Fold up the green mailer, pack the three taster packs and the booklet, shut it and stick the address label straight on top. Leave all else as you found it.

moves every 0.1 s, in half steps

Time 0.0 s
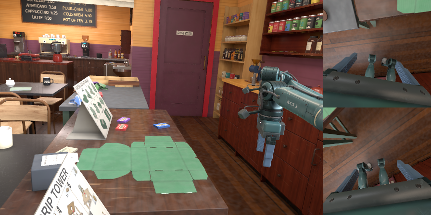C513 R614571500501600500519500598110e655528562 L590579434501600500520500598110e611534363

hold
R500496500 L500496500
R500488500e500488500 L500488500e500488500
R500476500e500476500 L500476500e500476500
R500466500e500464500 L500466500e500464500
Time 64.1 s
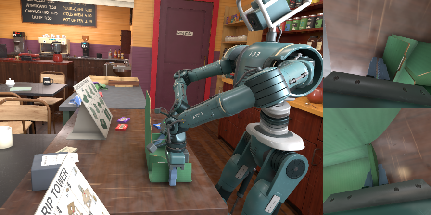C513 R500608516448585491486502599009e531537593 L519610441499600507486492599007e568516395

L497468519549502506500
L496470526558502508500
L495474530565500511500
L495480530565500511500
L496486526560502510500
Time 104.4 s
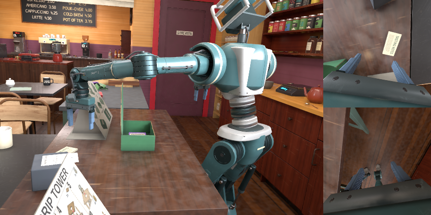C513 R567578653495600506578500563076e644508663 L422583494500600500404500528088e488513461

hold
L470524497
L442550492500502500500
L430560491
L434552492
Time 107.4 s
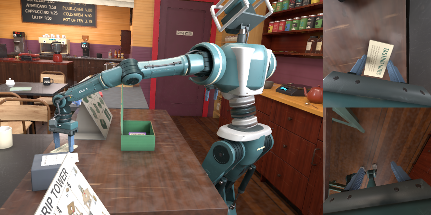C513 R586578658495600507578500563076e664509658 L405606490500600500404500528058e473521487

L542412485
L569440481501500498500
R500500500 L589458476
L604462472e599506393
L615460467500500500500
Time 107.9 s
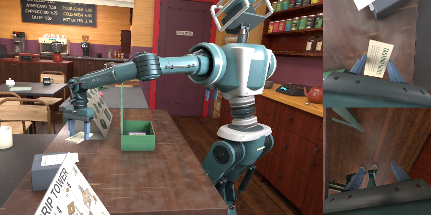C513 R587578659495600507578500563076e664509658 L427590483499600500404499528058e491513459

L619462466
L588472474
L540488488
L510498498
hold
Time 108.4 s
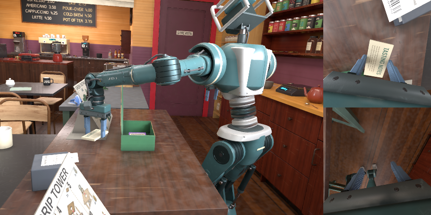C513 R587578659495600507578500563076e664509658 L441585479500600500404500528058e507514446

hold
B500500503
B501499509
B502499518
B502499528
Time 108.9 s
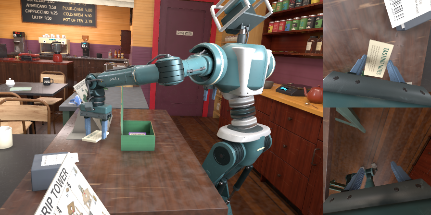C513 R582578659494600507575500566076e661509660 L444585474500600500403500524058e510514444

B502498538
B503497545
B504497553
B505497560
B505496566
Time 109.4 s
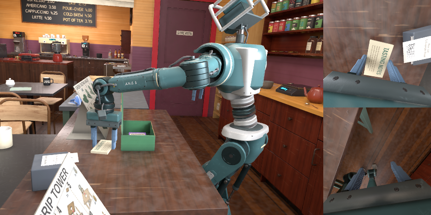C513 R560578656493600505561500579076e639509671 L459585448500600500400500505058e528514432

B506496572
B506496576
B506496578
B506496580
B507496581
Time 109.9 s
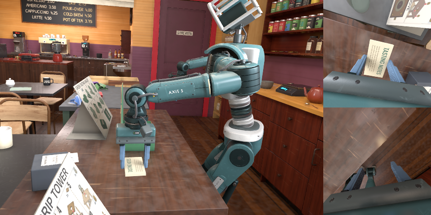C513 R527578644492600503536500593076e599509681 L491585416500600500403500476058e561514421

B507496582
B506496581
B506496578
B506496576
B505496571
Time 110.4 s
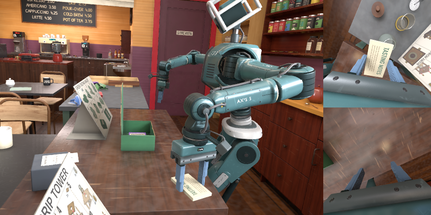C513 R499578623492600501507500600076e556509679 L531585394500600500414500449058e597514419

B505496565
B504497558
B504497552
B503498545
B503498537
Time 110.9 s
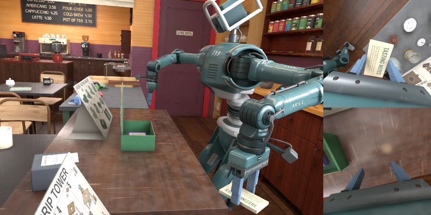C513 R484578604492600499487500599076e527509670 L562585386500600500426500433058e622514425

L500500500 B502498527
B502499518
B501500509
hold
hold
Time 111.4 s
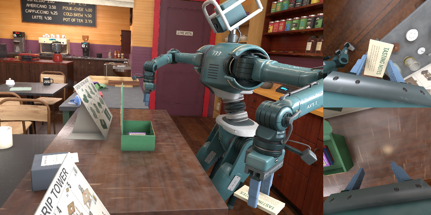C513 R482578599492600499482500598076e519509667 L569586385500600500429500429058e629514427

hold
hold
hold
L472500544500518500500
L444500590500538500500
L432498610500546500500e490498494
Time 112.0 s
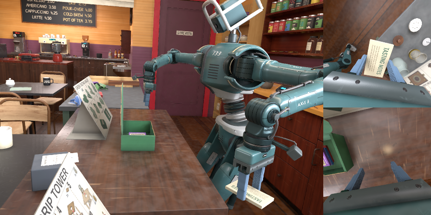C513 R482578599492600499482500598076e520509667 L563586394500600500420500440058e629513427

L434500609500546500500e481502488
L434500607500546500500e471500483
L434500609502546500500e455500476
L434500609502544500500
L434500607500544500500
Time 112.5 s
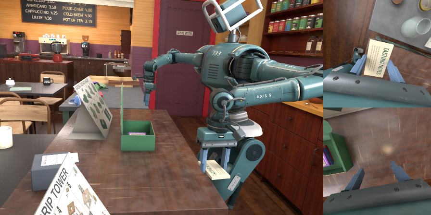C513 R482578599492600499482500598076e520509667 L546586424500600500402500478058e619513422

L434500607500546500500
L434500607500546502500
L434500607502544501500
L434500607502544500500
L434500607500546500500
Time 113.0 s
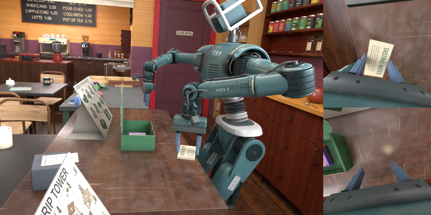C513 R482578599491600499482500598076e520509667 L529586454500600500402500521058e591512416

L434500607500546500500e362496508
L434498607500544500500e361490520
L434498607500544502500
L434500609500546502500
L434500609500546500500
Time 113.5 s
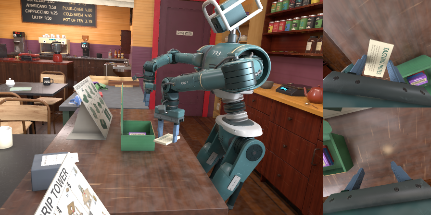C513 R482578599492600499482500598076e520509667 L511586483500600500419500559058e554512424

L434500609500546500500e382500573
L434500607502544500500e396502579
L434498607502546501500e406504587
L434500607500546502500e416506593
L434500609500546502500e424504599
